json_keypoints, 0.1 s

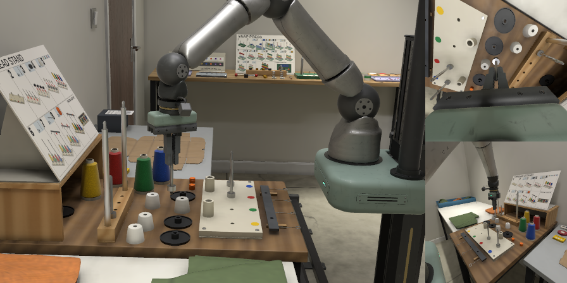R 549 236 960, 1 0 -100, 87 49 1, 7. Camera 442 1478 1353, 1 -96 -27, -100 -1 2
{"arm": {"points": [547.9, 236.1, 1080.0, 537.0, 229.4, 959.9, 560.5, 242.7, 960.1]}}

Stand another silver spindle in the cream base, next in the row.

{"arm": {"points": [517.0, 229.7, 1080.9, 511.4, 221.3, 960.9, 523.4, 237.3, 960.9]}}
